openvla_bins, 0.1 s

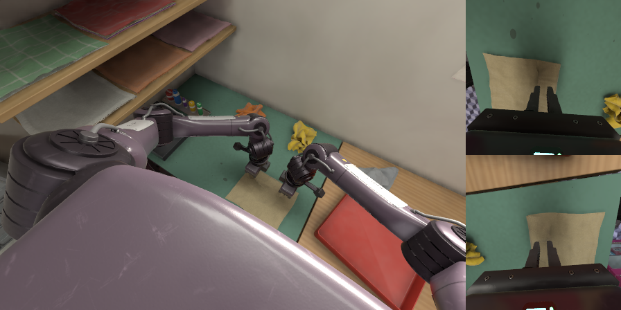R 217 136 751, 5 44 89, -57 75 -34, 14. L 99 67 792, 5 44 90, 57 -75 34, 14. Base. Head 35 59. Camera 809, 0 -51 -86

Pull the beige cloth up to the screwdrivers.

128 128 128 128 128 128 33 128 128 128 128 128 128 32 128 128 128 128 128
